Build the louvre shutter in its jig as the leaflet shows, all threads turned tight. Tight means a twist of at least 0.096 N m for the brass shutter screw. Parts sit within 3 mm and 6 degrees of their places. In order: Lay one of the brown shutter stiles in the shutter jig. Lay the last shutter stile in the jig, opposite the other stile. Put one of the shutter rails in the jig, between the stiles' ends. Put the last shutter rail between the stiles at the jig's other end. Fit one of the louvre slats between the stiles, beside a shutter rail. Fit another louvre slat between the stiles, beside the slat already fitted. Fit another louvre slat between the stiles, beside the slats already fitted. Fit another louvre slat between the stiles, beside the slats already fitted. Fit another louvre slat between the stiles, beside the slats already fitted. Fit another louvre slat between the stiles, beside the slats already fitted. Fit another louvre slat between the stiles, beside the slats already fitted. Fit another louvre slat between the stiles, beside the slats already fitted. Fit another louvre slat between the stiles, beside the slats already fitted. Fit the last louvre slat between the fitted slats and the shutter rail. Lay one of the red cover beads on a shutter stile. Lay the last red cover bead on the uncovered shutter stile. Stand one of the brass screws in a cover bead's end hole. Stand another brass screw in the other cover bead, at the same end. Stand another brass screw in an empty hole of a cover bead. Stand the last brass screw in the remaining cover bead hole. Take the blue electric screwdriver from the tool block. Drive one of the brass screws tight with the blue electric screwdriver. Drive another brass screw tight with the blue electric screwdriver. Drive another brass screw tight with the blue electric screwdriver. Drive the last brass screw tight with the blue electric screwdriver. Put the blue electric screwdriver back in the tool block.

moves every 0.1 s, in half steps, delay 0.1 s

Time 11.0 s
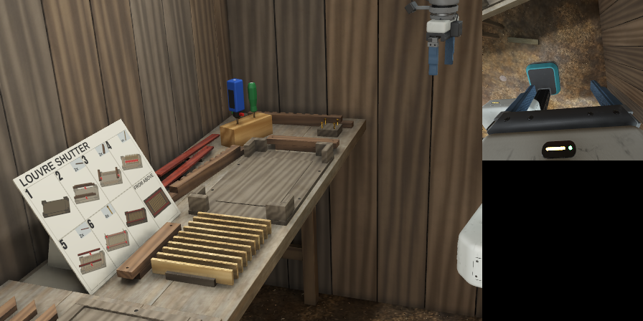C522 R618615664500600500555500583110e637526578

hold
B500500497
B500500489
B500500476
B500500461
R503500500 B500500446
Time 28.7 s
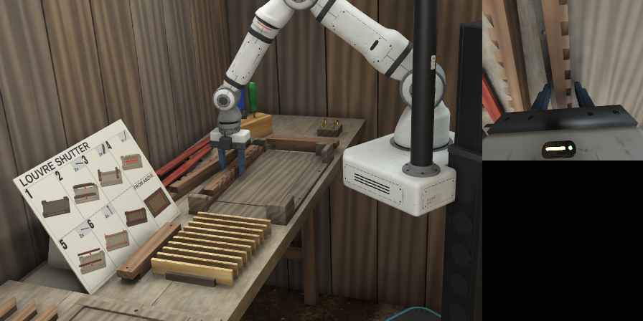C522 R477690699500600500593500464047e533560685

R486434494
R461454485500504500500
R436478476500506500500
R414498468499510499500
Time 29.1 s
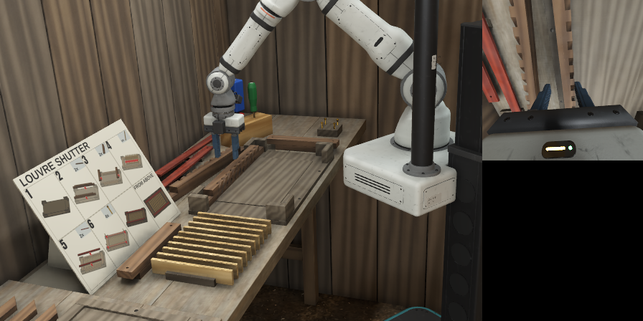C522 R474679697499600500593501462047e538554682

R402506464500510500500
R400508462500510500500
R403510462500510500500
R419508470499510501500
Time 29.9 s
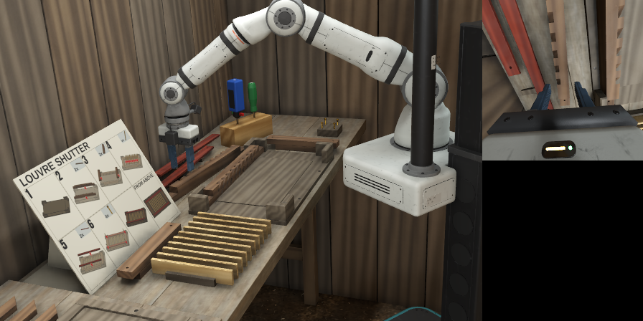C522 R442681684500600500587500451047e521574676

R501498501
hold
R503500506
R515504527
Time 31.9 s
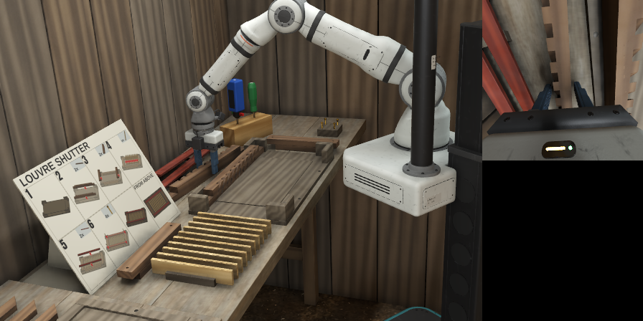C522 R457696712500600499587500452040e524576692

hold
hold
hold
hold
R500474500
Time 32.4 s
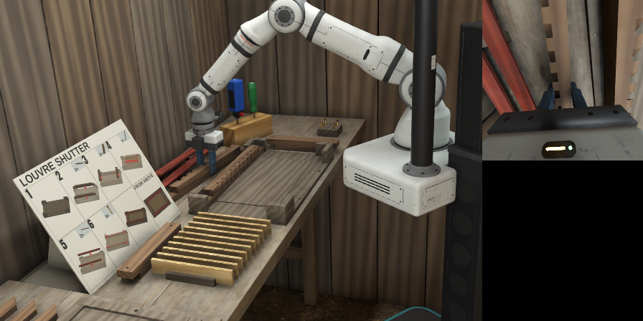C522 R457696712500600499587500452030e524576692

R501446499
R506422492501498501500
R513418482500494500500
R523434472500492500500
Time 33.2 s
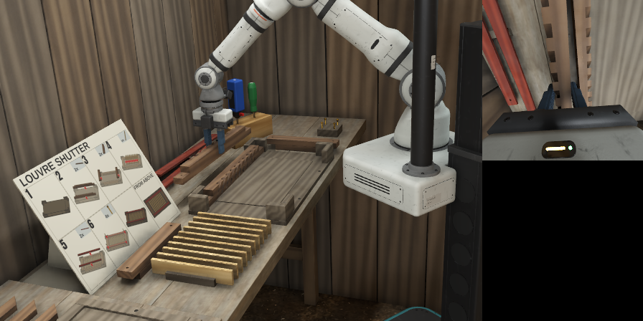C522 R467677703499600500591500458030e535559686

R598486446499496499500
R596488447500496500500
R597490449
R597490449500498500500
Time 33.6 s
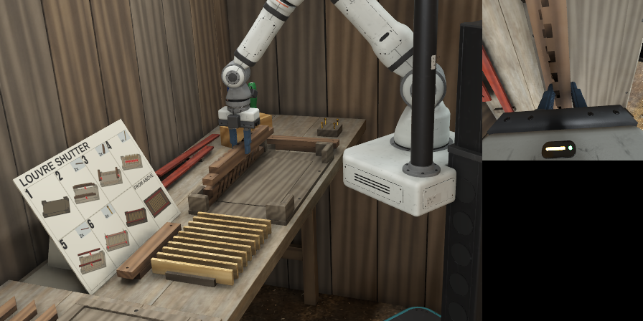C522 R485674694499600500592501460030e546546680

R597492449500498497500
R597494449500498497500
R597498449499498499500
R592502451500496500500
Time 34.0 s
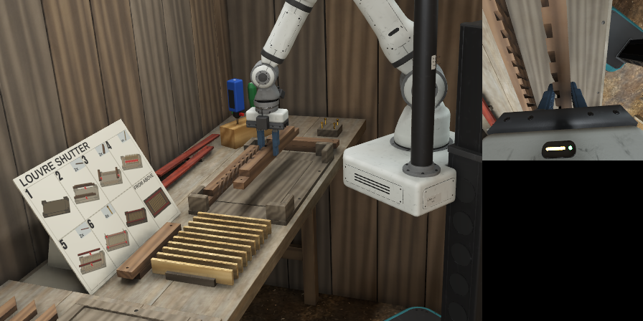C522 R507673682500600500592500462030e557538674

R582508455
R553518469
R524524482499500499500
R506518494
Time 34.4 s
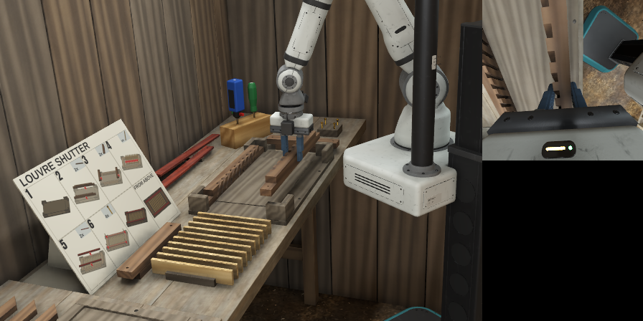C522 R522676674499600501593501463030e564534670

hold
hold
hold
R505508509496500501500
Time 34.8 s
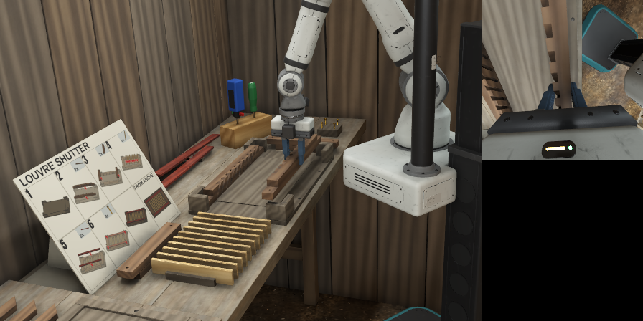C522 R522678674500600500593500463030e562535670

R512516516493500504500
R518522522489500505500
R516522520489500505500
R514522520491500503500
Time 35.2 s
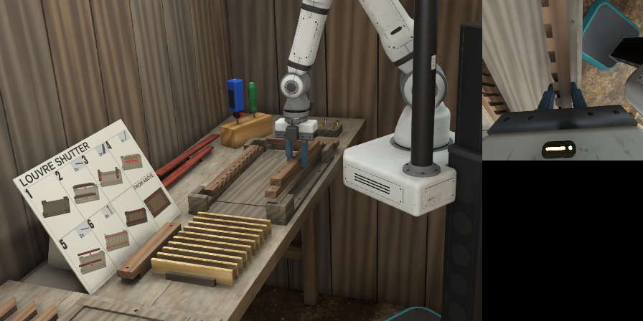C522 R524681677497600494593500463030e560536673

R511520520496500501500
R508514514
R504508507
R504512504504500499500
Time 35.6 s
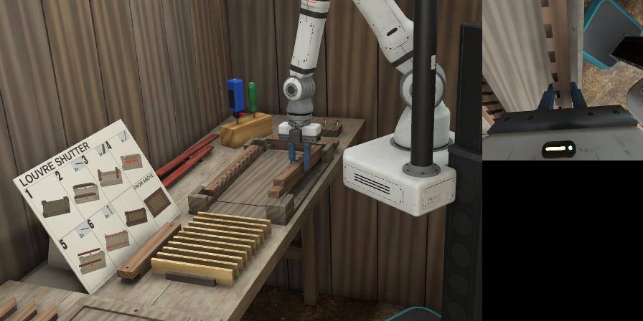C522 R526685680496600491593500463030e557538678

R503518503507500496500
R504520502507500496500
R507518499507500496500
R509516497506500497500
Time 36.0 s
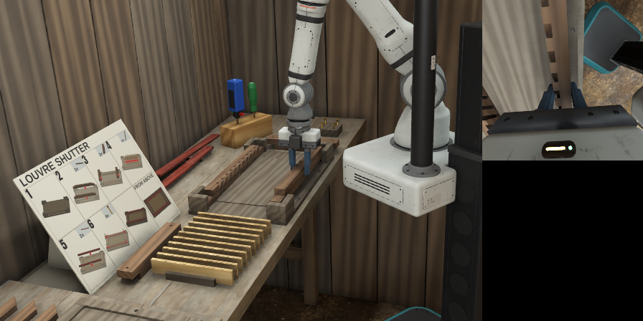C522 R526689680499600497593500464030e553540677

R504516499506500497500
R503518497
R501514499
R501508499
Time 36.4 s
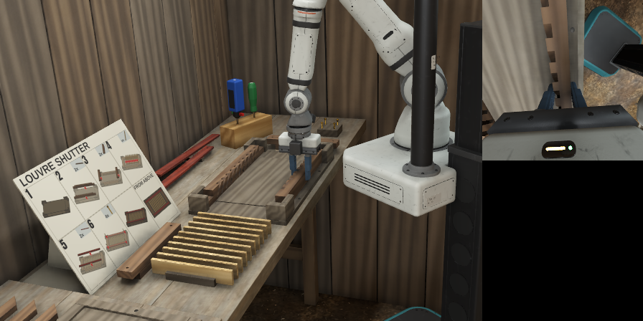C522 R527692679500600500593500464030e549543676

hold
hold
R501504499500500500517
hold
hold
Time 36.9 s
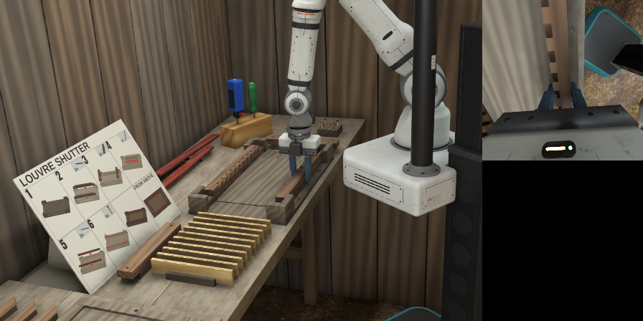C522 R527693679500600500593500464030e549544676

hold
R500498500
hold
hold
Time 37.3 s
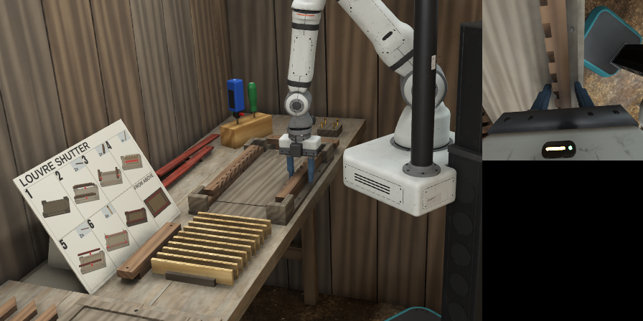C522 R527693679500600500593500464047e548544676

hold
R500472500
R500444500500500500510
R501430504500496500500
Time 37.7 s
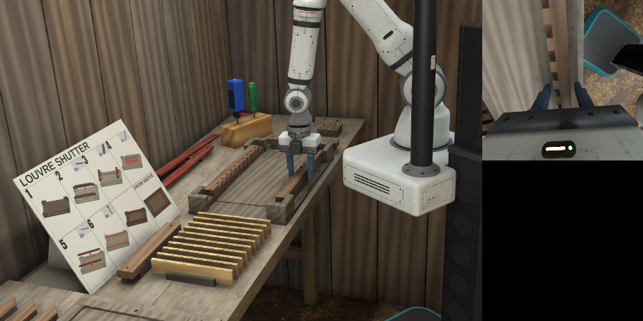C522 R527690679500600500593500464047e550543676

R504438510500490500500
R504462521500480500500
R508486531500470500500
R510504540500462500500
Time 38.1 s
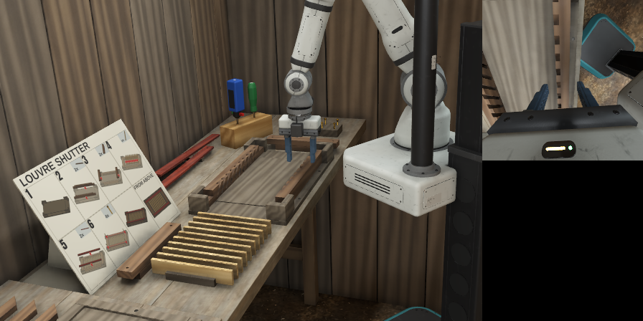C522 R528679682500600500596500473057e563535675

R512510544500460500500
R514512550500460500500
R514508553500460500500
R517504558501458499500
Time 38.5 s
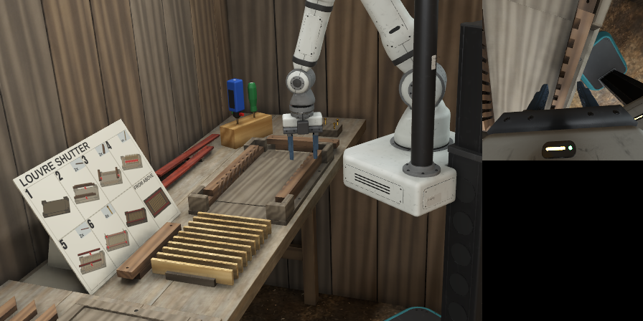C522 R530681692500600499600500501057e563536680

R520500561503458500500
R524498566501460501500
R524494571500460500500
R524492577501458499500
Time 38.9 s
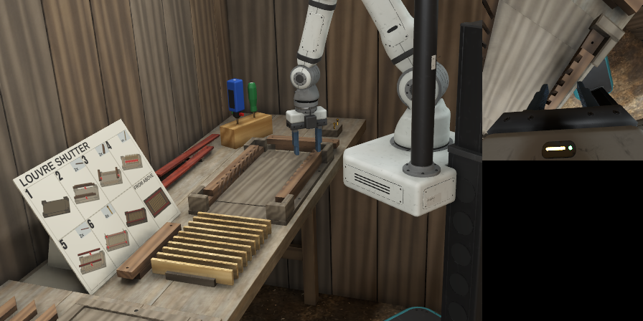C522 R534681705499600500595501530057e565536688

R522492578501458499500
R521494577501460499500
R518498577500460500500
R515500577500458500500
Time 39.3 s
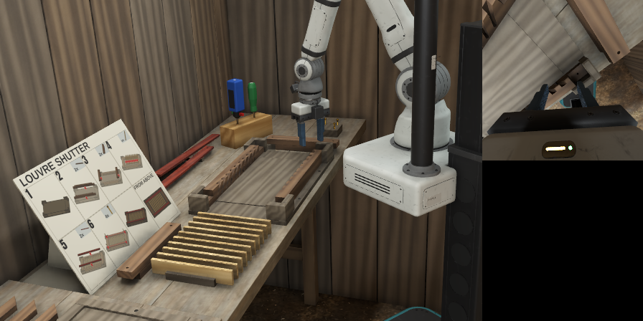C522 R538680721500600500583500556057e569536695

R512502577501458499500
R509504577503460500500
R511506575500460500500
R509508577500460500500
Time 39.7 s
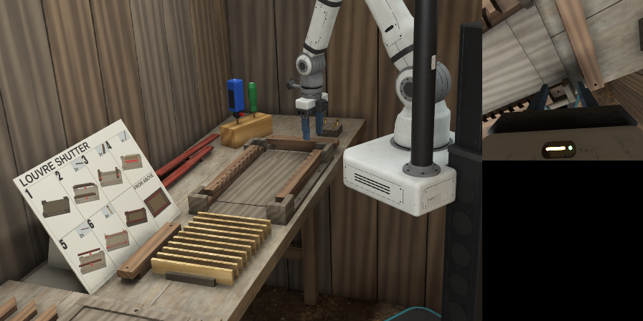C522 R541680737500600500563501578057e571539704

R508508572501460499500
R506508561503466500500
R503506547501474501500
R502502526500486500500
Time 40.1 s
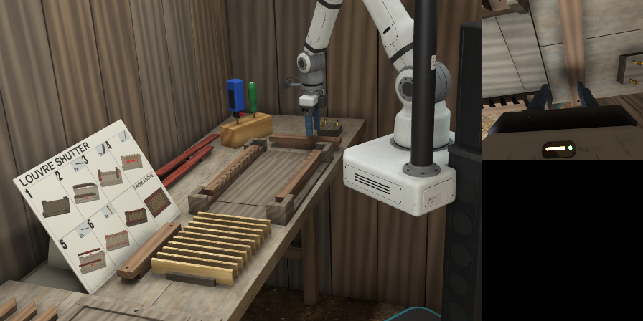C522 R542682749500600500543500590057e571543712

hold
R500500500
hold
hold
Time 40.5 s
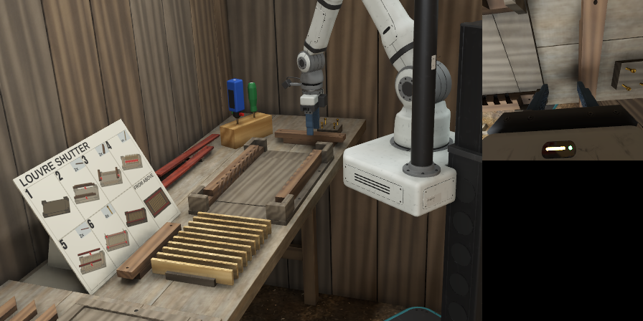C522 R542682753500600500537500593057e572544714

R515500530500502500500
R531500559500504500500
R538500572
R531500559500504500500
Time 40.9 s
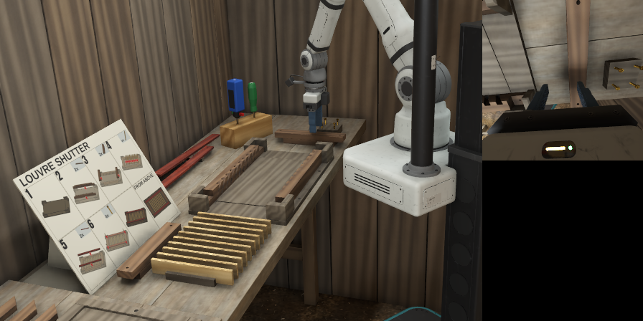C522 R546682760500600499539501592057e573545717

R519498534
hold
hold
hold
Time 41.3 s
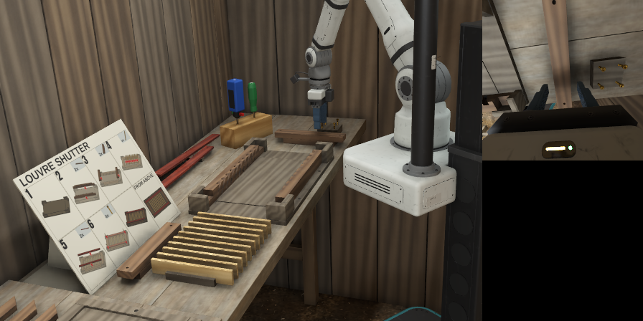C522 R549682767500600499540501592057e576547721

hold
R486518505
R476536509
R476548509
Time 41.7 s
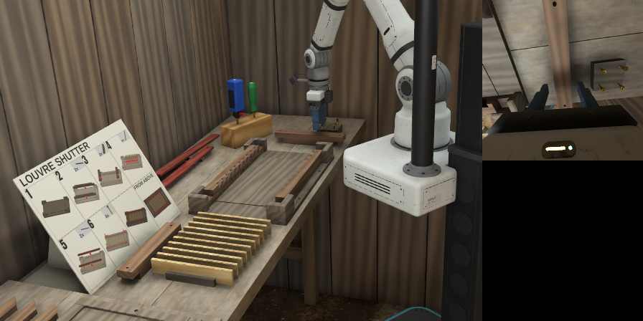C522 R549683767500600500540500592057e575548722

R486546505
R494542503
R499538501
R500524500
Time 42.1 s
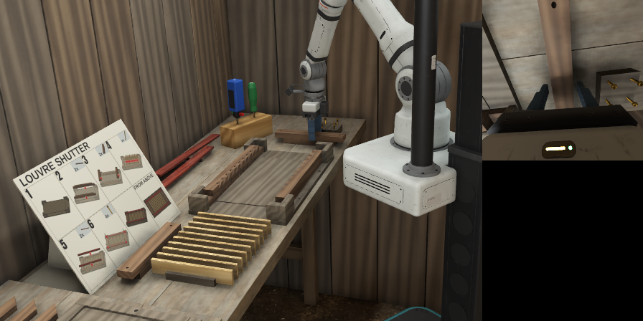C522 R545694768500600500540501592057e570555727

R501508499
R501500499
R500500500500500500472
hold
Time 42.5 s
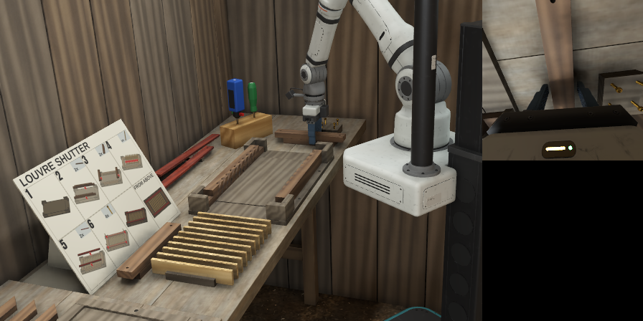C522 R545696768500600500540500592057e569557729

hold
hold
hold
hold
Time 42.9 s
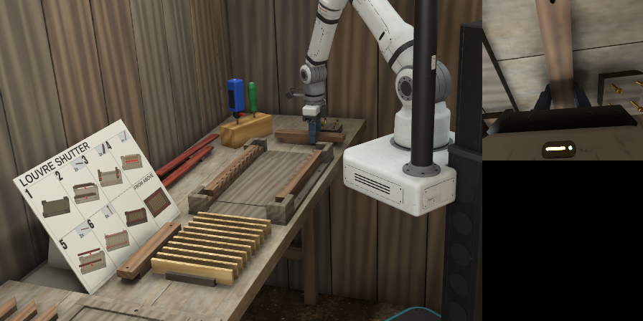C522 R545696768500600500540500592040e569557729

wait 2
R500474500
R500450497
R492434486
R481436468
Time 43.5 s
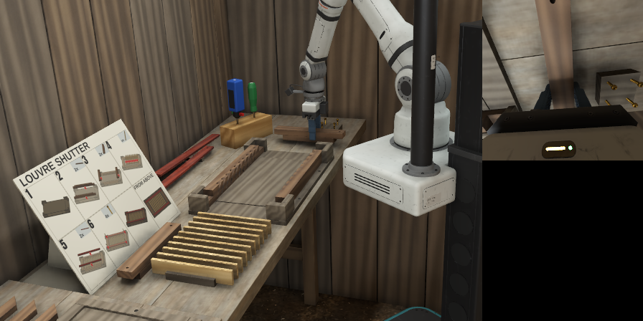C522 R545691768500600500540500592039e571554727

R463452444500498500500
R452468424500496500500
R450478415
R452482418500498500500
